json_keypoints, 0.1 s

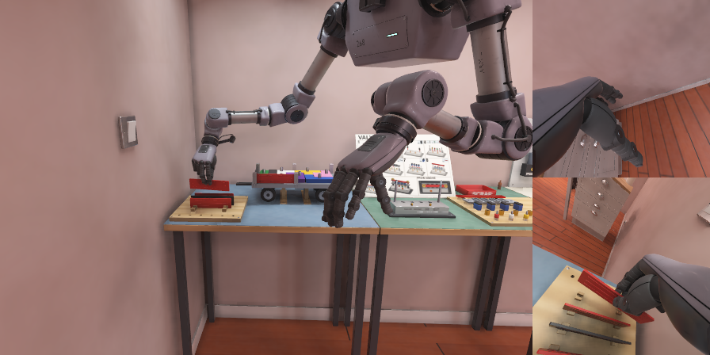R 464 -418 114, 0 0 -100, 56 83 0, 0, tips 15 39 124, 21 54 125, 5 53 125, -12 42 56, -28 40 51. L 340 301 222, -1 9 -100, -100 4 2, 96, tips 15 12 123, 26 -105 124, 5 -106 125, -16 -106 122, -40 -102 103. Base. Camera 678 722 415, -35 -90 -24, -93 36 0
{"right": {"points": [464.7, -417.7, 234.3, 458.7, -426.2, 114.4, 469.9, -409.7, 114.3], "thumb": [15.0, 39.3, 124.3], "index": [21.0, 53.7, 125.4], "middle": [5.0, 53.4, 125.3], "ring": [-11.7, 42.1, 55.7], "little": [-27.6, 39.6, 51.1]}, "left": {"points": [341.8, 290.2, 341.8, 282.3, 303.5, 223.3, 398.2, 298.5, 221.3], "thumb": [15.0, 12.0, 123.1], "index": [25.9, -105.4, 124.4], "middle": [5.0, -106.2, 125.3], "ring": [-16.1, -106.3, 121.7], "little": [-39.7, -102.0, 103.2]}, "base": [0.0, 0.0, 0.000]}

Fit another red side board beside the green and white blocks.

{"right": {"points": [454.2, -433.9, 246.3, 447.9, -440.5, 126.3, 462.4, -426.6, 126.4], "thumb": [16.7, 52.1, 120.0], "index": [20.0, 46.1, 122.5], "middle": [5.0, 47.1, 122.3], "ring": [-11.5, 41.7, 56.4], "little": [-27.3, 39.3, 51.6]}, "left": {"points": [341.6, 289.8, 341.7, 282.1, 303.3, 223.2, 398.0, 298.4, 221.2]}, "base": [0.1, 0.2, 0.000]}
